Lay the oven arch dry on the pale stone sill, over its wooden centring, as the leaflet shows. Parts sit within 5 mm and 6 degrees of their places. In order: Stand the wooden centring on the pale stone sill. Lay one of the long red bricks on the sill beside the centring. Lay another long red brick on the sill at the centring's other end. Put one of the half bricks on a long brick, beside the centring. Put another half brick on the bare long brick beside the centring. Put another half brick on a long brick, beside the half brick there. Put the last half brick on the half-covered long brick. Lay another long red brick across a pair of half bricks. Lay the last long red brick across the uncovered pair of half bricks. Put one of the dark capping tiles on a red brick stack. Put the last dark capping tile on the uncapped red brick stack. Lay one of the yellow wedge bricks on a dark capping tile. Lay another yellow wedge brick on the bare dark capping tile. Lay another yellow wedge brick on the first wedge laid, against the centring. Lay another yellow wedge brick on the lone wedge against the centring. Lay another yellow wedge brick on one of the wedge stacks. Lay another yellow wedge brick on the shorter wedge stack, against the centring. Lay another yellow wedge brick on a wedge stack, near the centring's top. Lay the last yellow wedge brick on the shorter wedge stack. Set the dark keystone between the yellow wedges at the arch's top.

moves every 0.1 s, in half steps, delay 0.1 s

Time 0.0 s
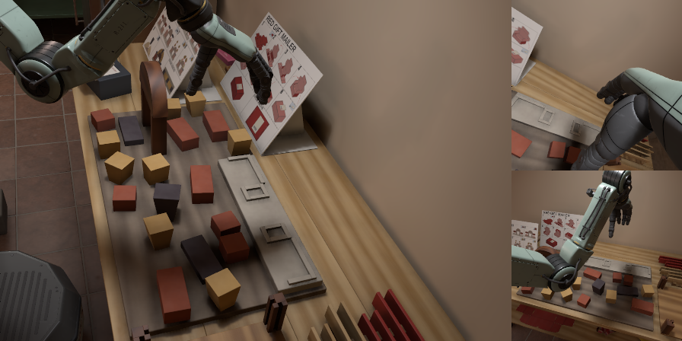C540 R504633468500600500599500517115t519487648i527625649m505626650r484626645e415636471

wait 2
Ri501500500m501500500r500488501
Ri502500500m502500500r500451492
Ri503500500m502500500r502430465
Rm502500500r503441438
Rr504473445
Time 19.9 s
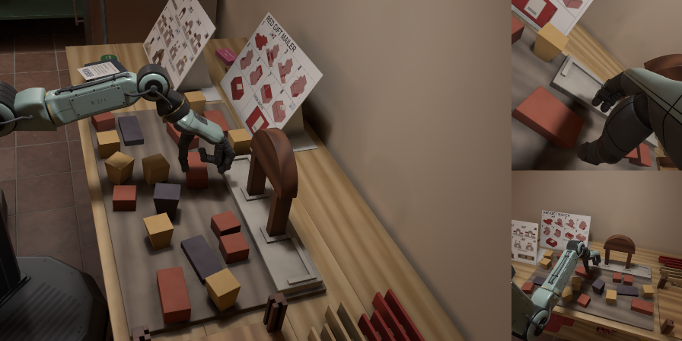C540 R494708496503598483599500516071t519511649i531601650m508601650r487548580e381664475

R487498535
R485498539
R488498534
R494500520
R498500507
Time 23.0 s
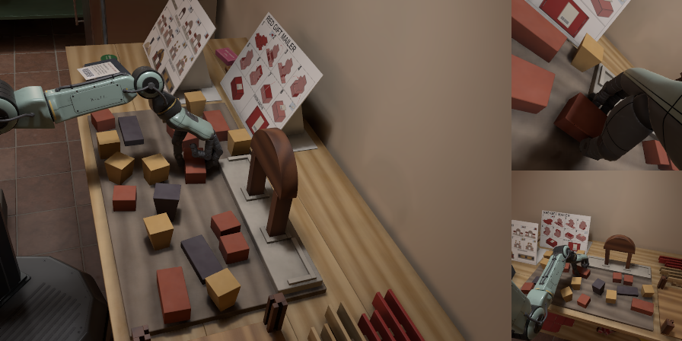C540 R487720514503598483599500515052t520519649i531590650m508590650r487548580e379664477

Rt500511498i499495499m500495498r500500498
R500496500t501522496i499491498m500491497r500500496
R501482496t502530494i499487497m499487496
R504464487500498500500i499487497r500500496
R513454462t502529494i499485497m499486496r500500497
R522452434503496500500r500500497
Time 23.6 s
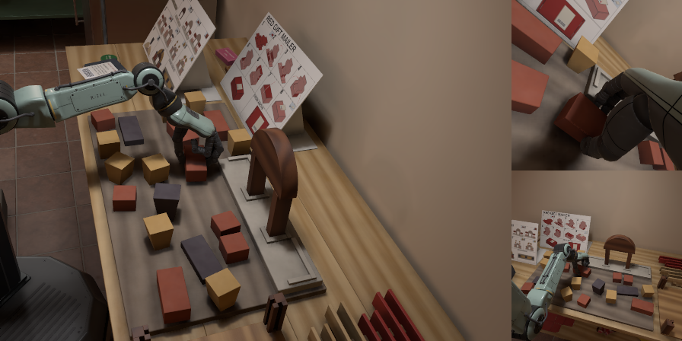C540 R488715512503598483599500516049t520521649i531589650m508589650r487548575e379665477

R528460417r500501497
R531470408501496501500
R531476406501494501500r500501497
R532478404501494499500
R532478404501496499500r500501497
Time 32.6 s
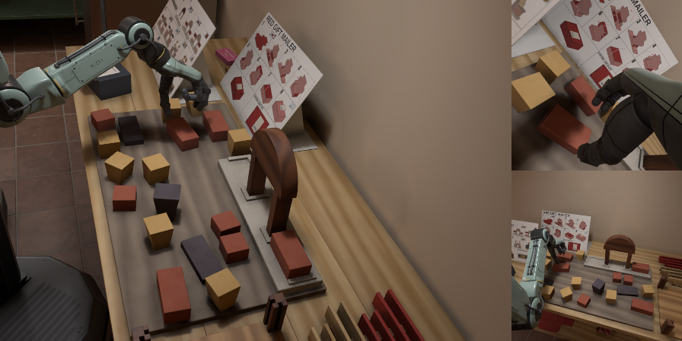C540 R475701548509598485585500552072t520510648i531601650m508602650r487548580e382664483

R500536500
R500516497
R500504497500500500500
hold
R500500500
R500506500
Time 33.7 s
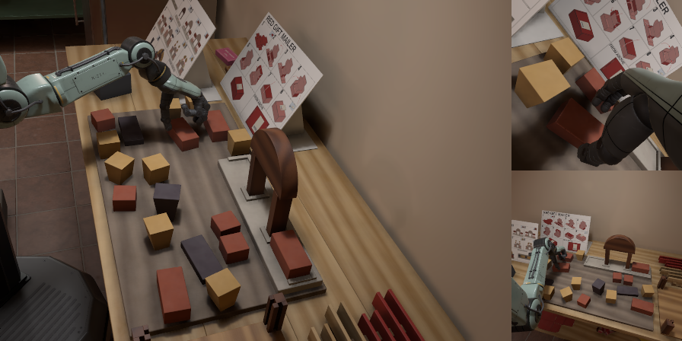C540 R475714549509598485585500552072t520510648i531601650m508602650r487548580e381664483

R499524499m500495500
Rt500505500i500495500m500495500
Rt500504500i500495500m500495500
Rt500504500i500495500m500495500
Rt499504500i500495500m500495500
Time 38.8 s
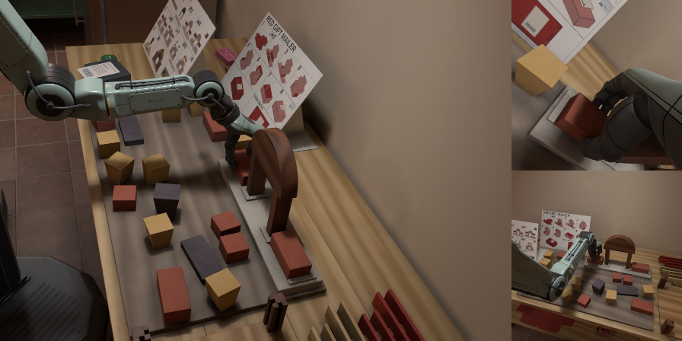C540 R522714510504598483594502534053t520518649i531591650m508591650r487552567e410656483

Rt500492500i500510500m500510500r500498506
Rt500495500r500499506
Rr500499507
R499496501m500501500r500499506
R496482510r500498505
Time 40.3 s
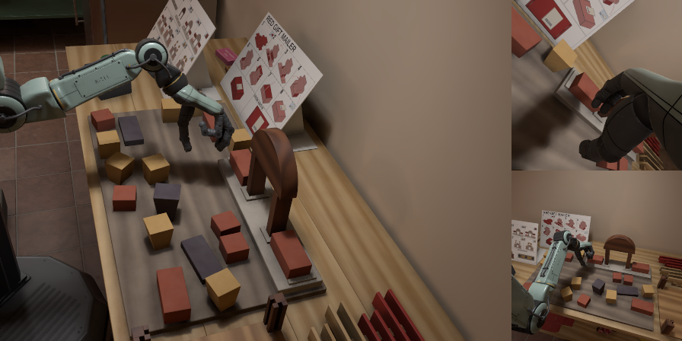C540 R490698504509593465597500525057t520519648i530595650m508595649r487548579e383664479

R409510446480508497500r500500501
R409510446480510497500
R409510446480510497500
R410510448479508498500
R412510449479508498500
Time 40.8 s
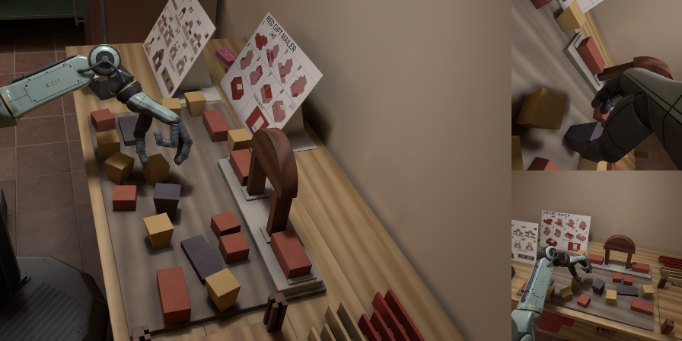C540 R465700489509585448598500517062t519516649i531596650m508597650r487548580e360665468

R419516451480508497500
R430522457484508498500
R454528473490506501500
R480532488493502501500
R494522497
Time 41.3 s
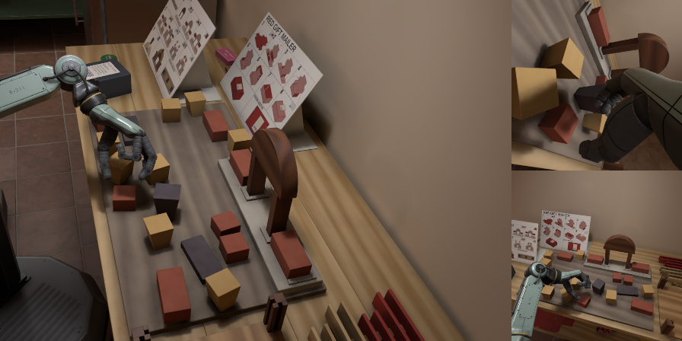C540 R448705477508577437599500512062t519516649i531596650m508597650r487548580e346661455

hold
hold
hold
R500516500
R500534503
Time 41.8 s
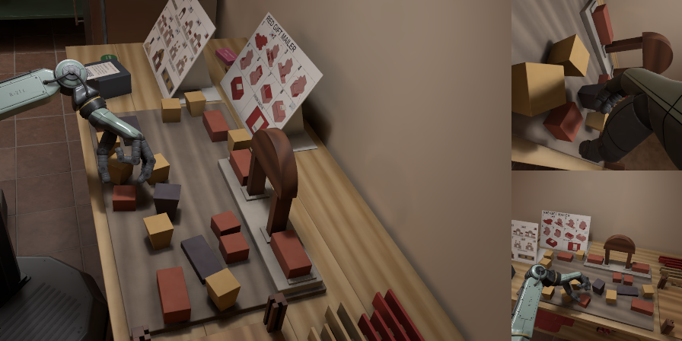C540 R447707477508576436599500512062t519516649i531596650m508597650r487548580e345661454

R500548503500498500500
R501552501
R500546500
R500532500503500500500t500502500i500498500m500498500
R500518500t500506500i500495500m500495500
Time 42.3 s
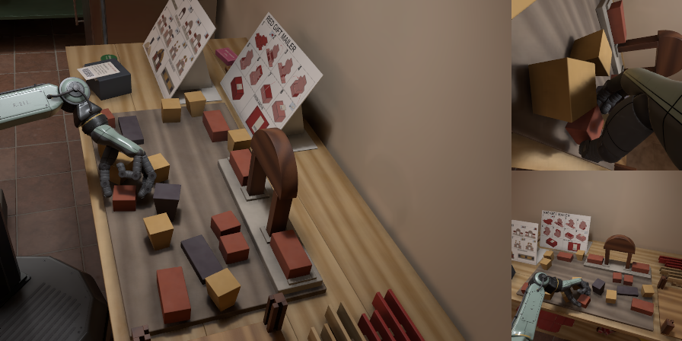C540 R447720478508576436599500512062t519516649i531596650m508597650r487548580e346661455

R500508500
Rt500505500i500495500m500495500
Rt500499500i500495500m500495500
R500500500m500495500
Rt501506499i500498500m500498499r500500499
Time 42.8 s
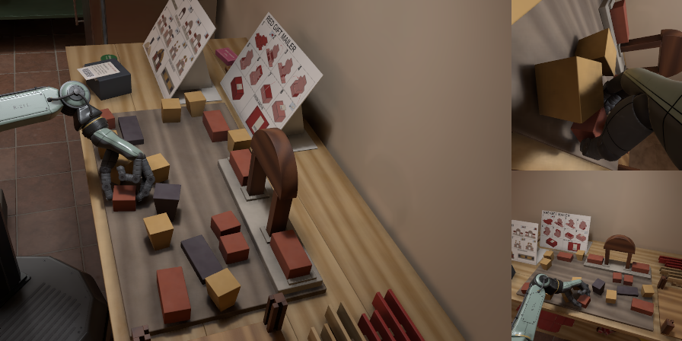C540 R447721478508577437599500512052t519519649i531590650m508590650r487548580e346661455

Rt502519497i499495499m500495498r500500497
Rt502529494i499490498m500491497r500500496
R500496500t502529494i499488498m499488497
R500480500t502529493i499485497m499486496r500500496
R501456501t502528494
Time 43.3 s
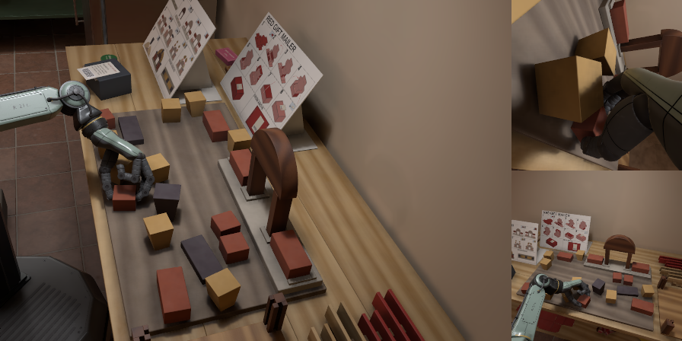C540 R447721478508577437599500512049t520522648i531590650m508590650r487548576e346661455

R506430503r500500497
R511412506r500501497
R534410515500496500500
R559422526499494501500r500501497
R579444535497494500500
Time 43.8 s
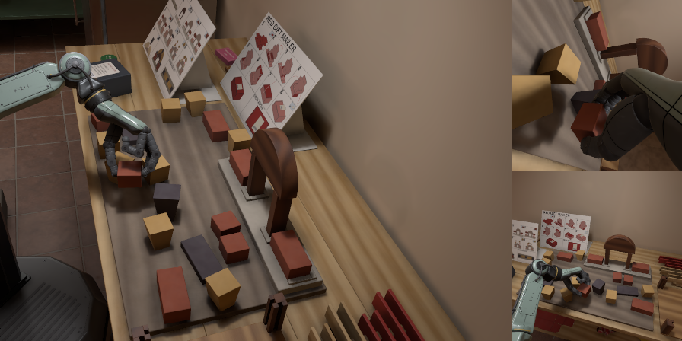C540 R452700480509577437599500515049t520522649i531590650m508590650r487549571e347662457

R590466541499492499500r500501497
R597482542500490500500
R597490542500490500500
R597498542501490499500t501528493r500502499
R597504542501490499500
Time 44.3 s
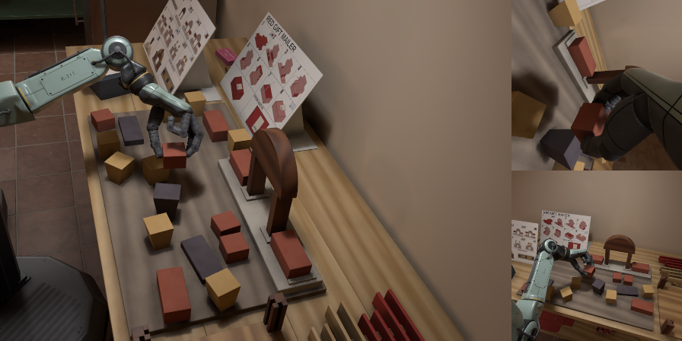C540 R478694491514577437597501522049t520522649i531590650m508590650r487550568e368665472

R596506544501490499500
R596506544501490499500
R597510539501490499500
R597512537501490499500
R593516530501492499500
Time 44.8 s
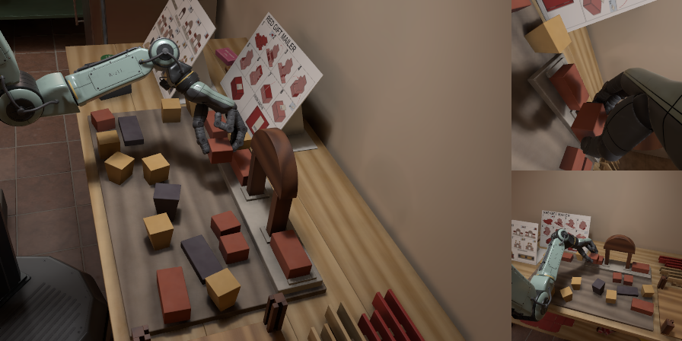C540 R505696502518577439595501530048t520522648i531590650m508590650r487552567e390662484

R585520521503494497500
R562520512
R540516503
R520508500
hold
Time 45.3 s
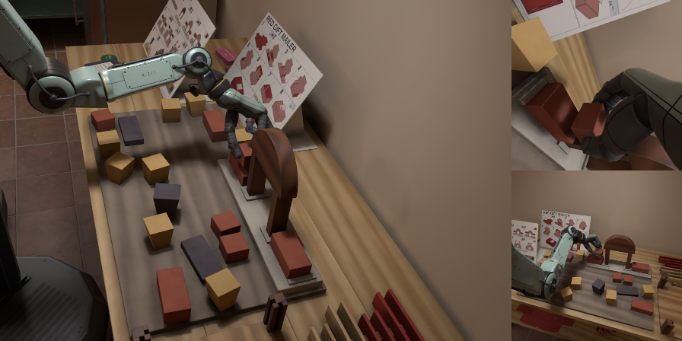C540 R524701506521577440594501533048t520522648i531590650m508590650r487552567e406656490

hold
hold
R497512497501496499500
R497524491503494500500
R497524489
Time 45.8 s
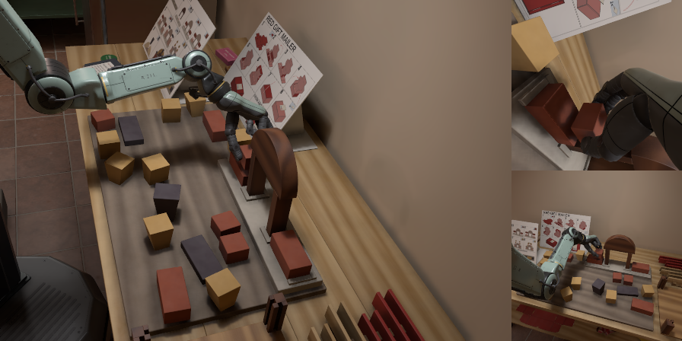C540 R524703506522578441594500535048t520522648i531590650m508590650r487552567e406656490

R500516492
R499510496
hold
hold
R500502500t500514498i499493499m500493499
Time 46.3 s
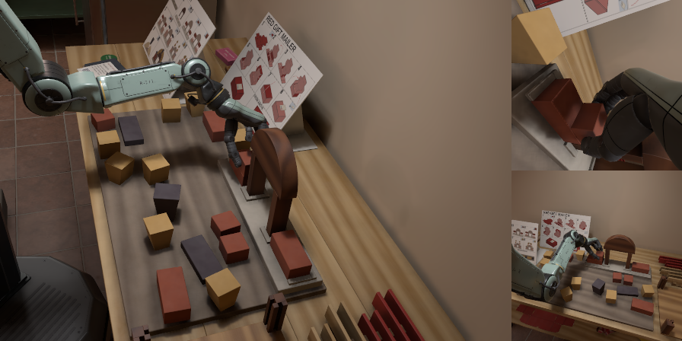C540 R524706505523578442593500536048t519522648i531590650m508590650r487552567e405657489

R500504500t501500500i500499500m500499500
Rt500499500i500501500m500501500
hold
Ri500501500m500501500
Rt501500500i500501500m500501500
Rt501495500i500505500m500505500r500500501
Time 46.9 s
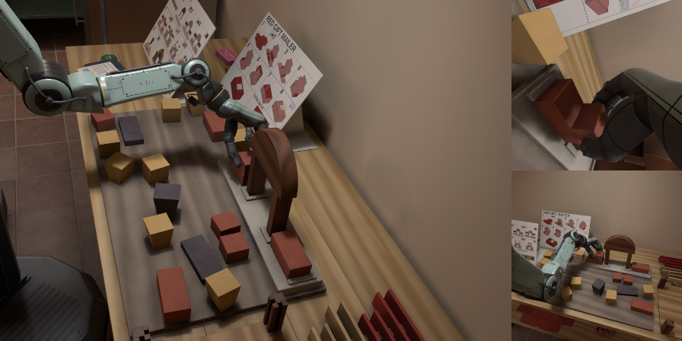C540 R524706505523578442593500536053t519520648i531592650m508592650r487552567e405657489

Rt501491500i500510500m500509500r500498505
Rm500509500r500498506
Ri500504500m500504500r500499506
R499496501t500499500r500499506
R497480506501500501500r500499506
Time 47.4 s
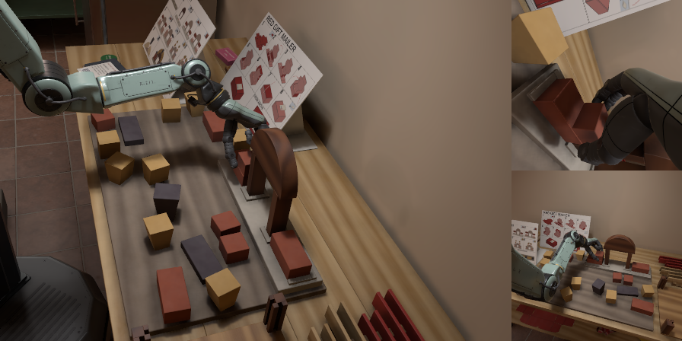C540 R523706505523578442593500536071t520511648i531601650m508601650r487550574e405657489

R494458511504498501500r500498505
R490434518508498503500
R483418517511498506500t500503500i500498500m500498500
R466416500514496506500t500502500i500499500m500499500
R447428479518496507500t500509500i500496500m500496500r500500499
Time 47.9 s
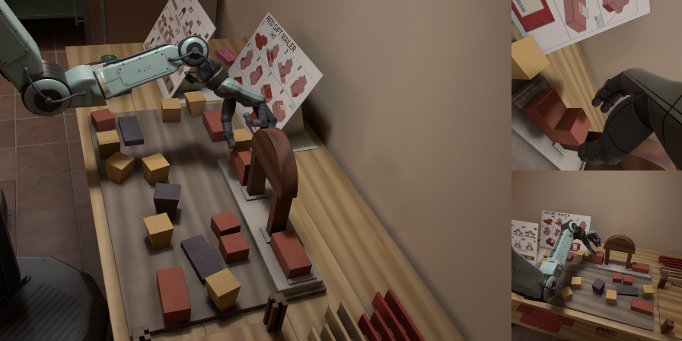C540 R520691508522583448593500538068t520513648i531600650m508600650r487548580e405657489

R433456454520498509500t500502500i500497500m500498500r500501500
R425484434517498509500t500506500i500496500m500496500r500500499
R425506423515496510500t500498500i500499500m500499500r500500501
R429518418515496510500
R436528414517498509500
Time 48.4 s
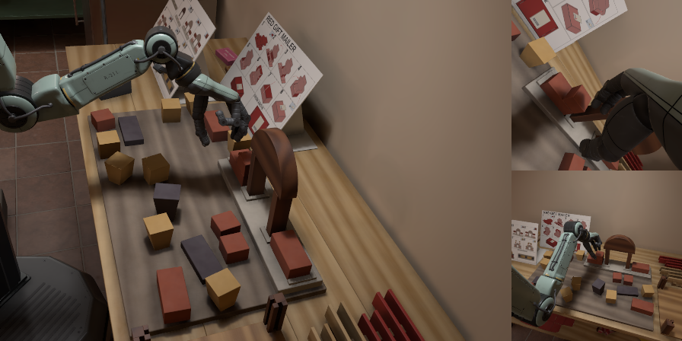C540 R501684494517592464591499542060t520517649i531596650m508596650r487548580e391663479

R447532412518498510500
R473534415520496512500
R501538418521496513500
R531540425521496513500
R560538439521496513500
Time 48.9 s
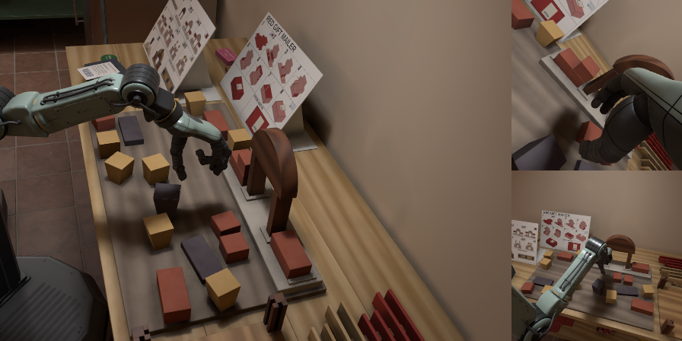C540 R493694471509598483589500545062t520516649i531596650m508596650r487548580e381664471

R576538449520496512500
R573540457517496509500
R557542467514496506500
R533538482508498503500
R513530493
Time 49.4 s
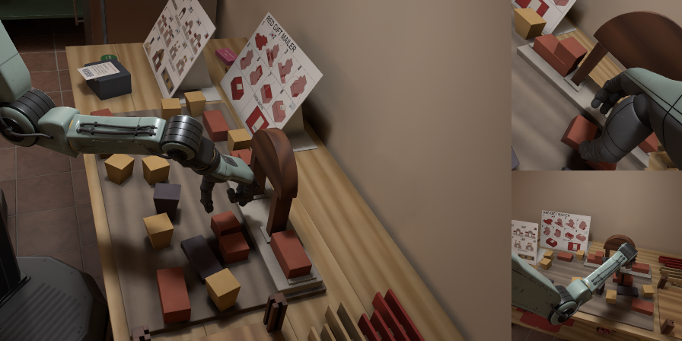C540 R510705460500600500587500549062t520516649i531596650m508597650r487548580e403659463

R501516499
hold
hold
hold
R501514501
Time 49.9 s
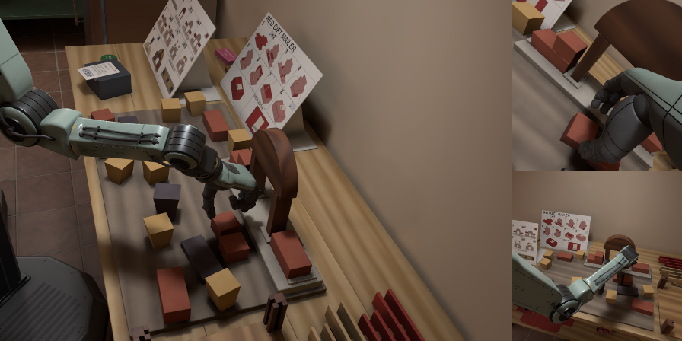C540 R511708460500600500587500549062t520516649i531596650m508597650r487548580e404658462

R501526501
R500536500
R500542500
R500536500
R500524500t500502500i500498500m500498500
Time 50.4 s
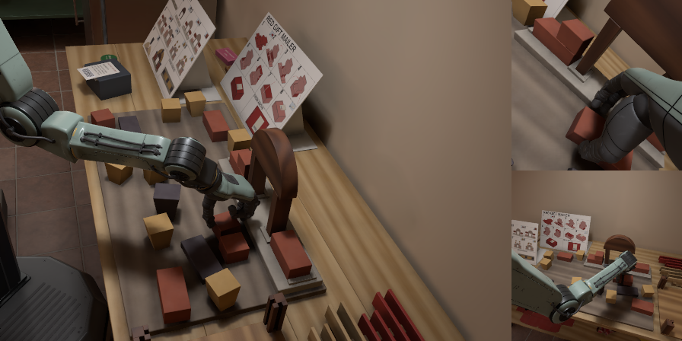C540 R511717460500600500587500549062t520516649i531596650m508597650r487548580e404658463

R500514500t500505500i500495500m500495500
R500506500i500495500m500495500
R500502500t500504500i500495500m500495500
Rt500499500i500495500m500495500
Ri500499500m500499500
Rt500510499i499496499m500496499r500500498
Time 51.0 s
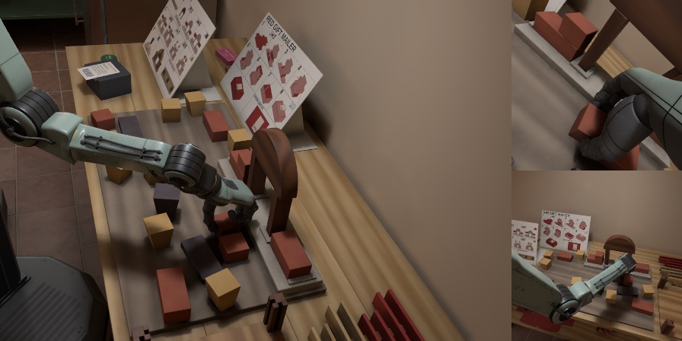C540 R511720460500600500587500549052t520519649i531590650m508590650r487548580e404658463

Rt501523497i499492499m500492498r500500496
Rt502530494i499488498m500488497
R500496500i499487498m499488496r500500496
R500480500t502529493i499484497m499485496r500500497
R500456500r500500497
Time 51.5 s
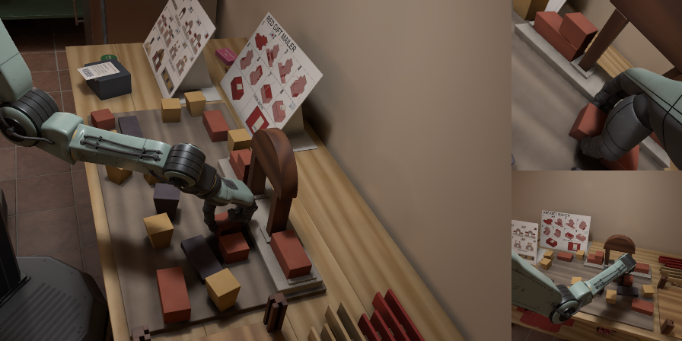C540 R511720460500600500587500549049t520522649i531590650m508590650r487548576e404658463

R500428497r500500497
R503408492500502500500r500501497
R506400475501504501500
R509404455501504501500r500501497
R515422432500506500500
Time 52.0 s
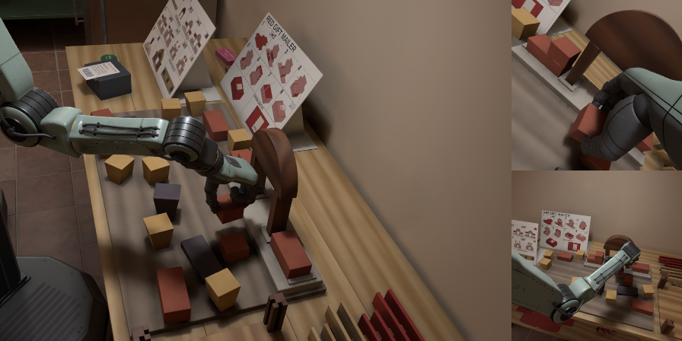C540 R511700457501600500588499548048t520522649i531589650m508589650r487549571e406658461

R520440414499510501500
R524460404499512501500r500502498
R532478404500512500500
R555500427500510500500
R578516457500510500500
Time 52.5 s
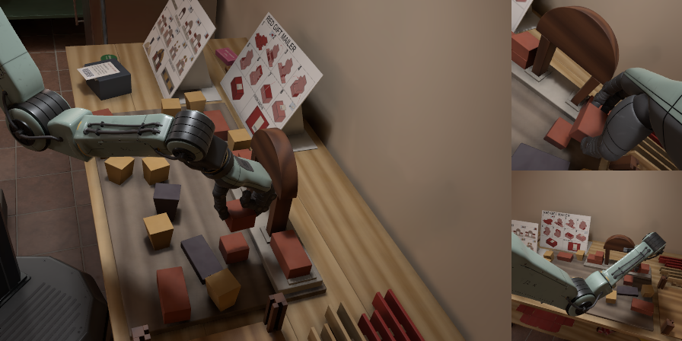C540 R517686435500600500592500540048t520522649i531589650m508589650r487551568e416651451

R586530500
R586540534499504499500
R576540552
R566536556497502497500
R547528546
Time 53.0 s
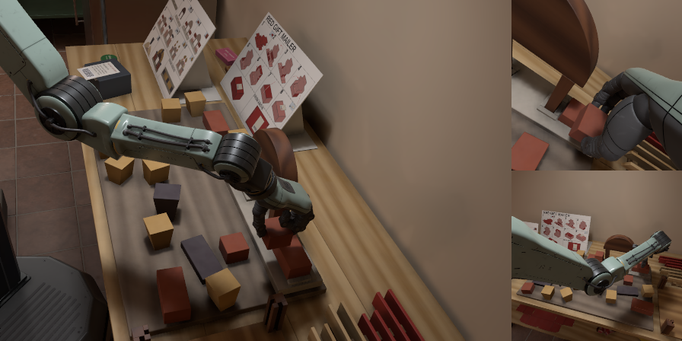C540 R539695435499600501594501535048t519522649i531589650m508589650r487552567e432639449

R531518532
R517506517
R504500507
hold
hold
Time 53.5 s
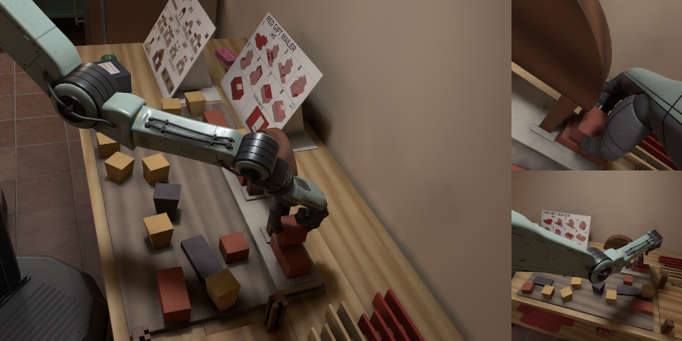C540 R547699442500600500594500534048t519522649i531589650m508589650r487552567e438635451

R499510504
R497522508
R497524508
R497516506
R497508503
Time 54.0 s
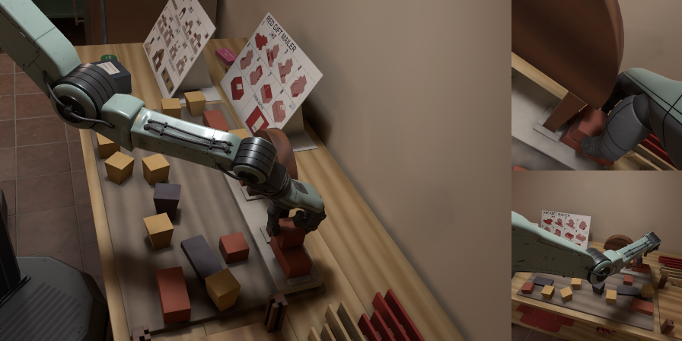C540 R547703443500600500594500534048t519522649i531589650m508589650r487552567e438635452

R499502501499500501500t503529493i498485497
hold
hold
R500502500t502522496i499488498m500489497
R500504500t501508499i500496499m500496499
